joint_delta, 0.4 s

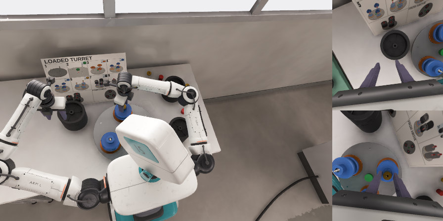R joints 103 6 -88 77 -78 96 -163, 460 26 153, 0 0 -100, 82 -58 0, 42. L joints 122 61 -103 98 107 -103 25, 438 346 203, 0 0 -100, -20 -98 -1, 57. Torso joints 329. Base. Camera -26 146 1196, 35 -30 -89, -28 -94 20

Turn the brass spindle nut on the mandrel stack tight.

R500500500500500500501477 B500500500
